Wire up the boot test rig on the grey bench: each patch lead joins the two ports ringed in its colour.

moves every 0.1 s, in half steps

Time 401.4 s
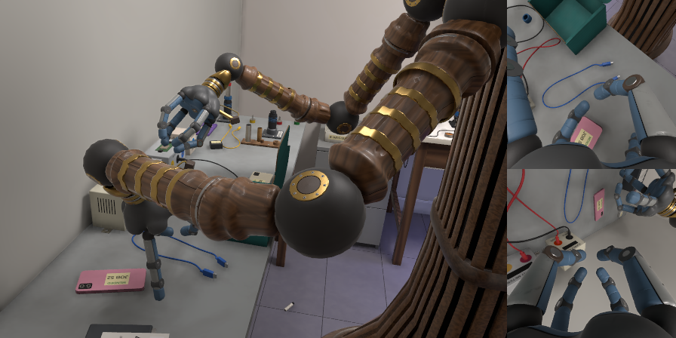C525 R450610529450558436439424478036t500472679i527500679m500527679r473500679e578610598 L464640462535582546594472479019t500520663i646500657m500481663r354500658e522566367

L540520498457442485500
L540518498462440487500
L540518498466438490500
L540518498468436492500
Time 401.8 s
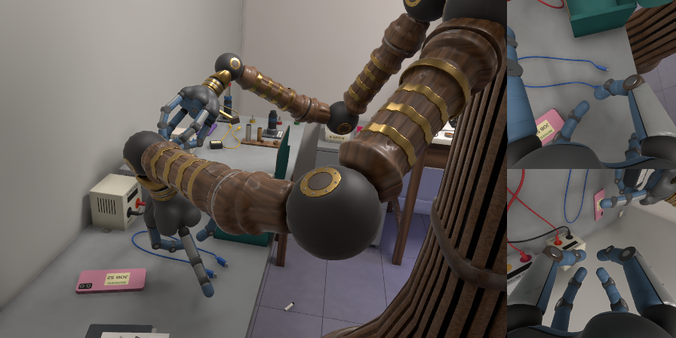C525 R450610529450558436439424478036t500472679i527500679m500527679r473500679e578610598 L472645461524591533588465532019t500520663i646500657m500481663r354500658e525564362

L541518500472434494500e540542497
L540520498473432498500e548552500
L540520498474432500500
L534516499477438501500
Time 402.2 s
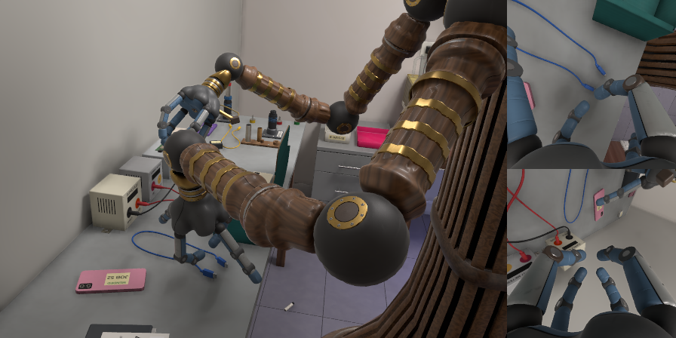C525 R450610529450558436439424478036t500472679i527500679m500527679r473500679e578610598 L480650460512597522558475577019t500520663i646500657m500481663r354500658e534572361

L527512502481452501500
L518508501487468501500
L511504500494484500500
L506500500498494501500
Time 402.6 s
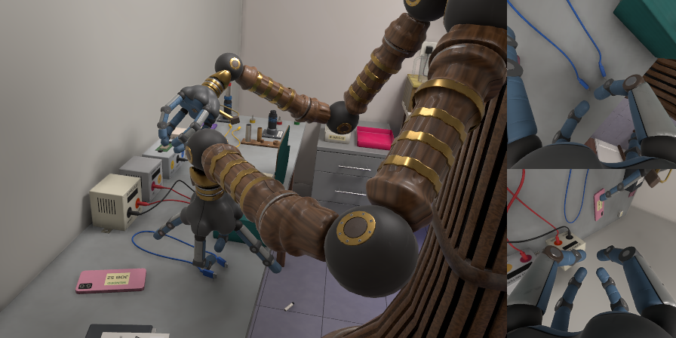C525 R450610529450558436439424478036t500472679i527500679m500527679r473500679e578610598 L484652459506599515535484592019t500520663i646500657m500481663r354500658e537577362

hold
L503500501
hold
hold
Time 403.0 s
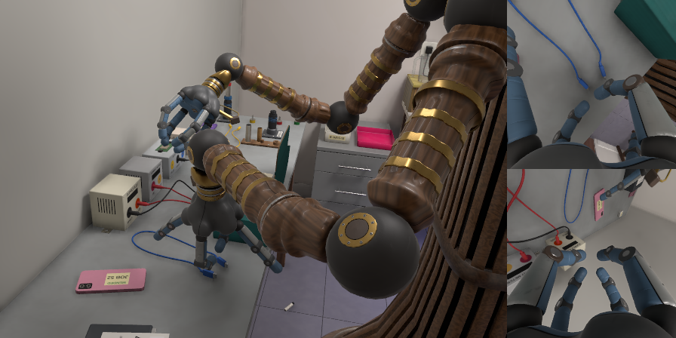C525 R450610529450558436439424478036t500472679i527500679m500527679r473500679e578610598 L484652459506599515535484592019t500520663i646500657m500481663r354500658e537577362

hold
hold
L500498500
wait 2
L502510499498504501500
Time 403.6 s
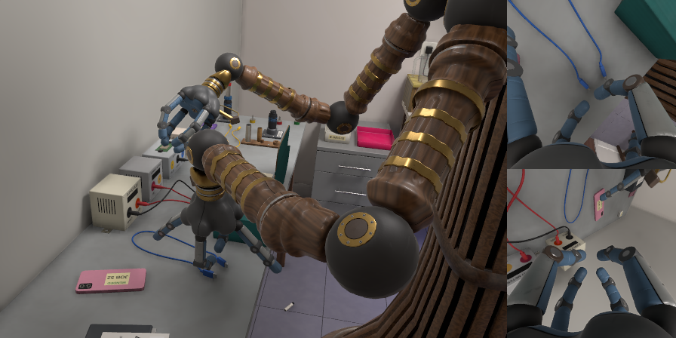C525 R450610529450558436439424478036t500472679i527500679m500527679r473500679e578610598 L484652459506599515535484592019t500520663i646500657m500481663r354500658e537577362

L504524498498508501500e493498503
L504538498500510500500e494502507
L501546497500512500500e498508510
L502544499e500512511
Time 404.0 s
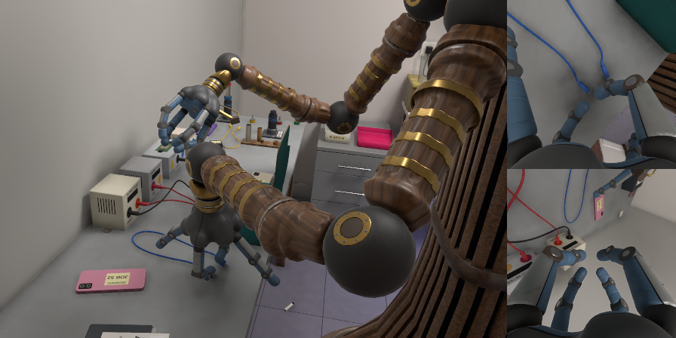C525 R450610529450558436439424478036t500472679i527500679m500527679r473500679e578610598 L484661459507599514542484589019t500520663i646500657m500481663r354500658e537578363

L503534501e501510508
L503520501
L503510501
hold
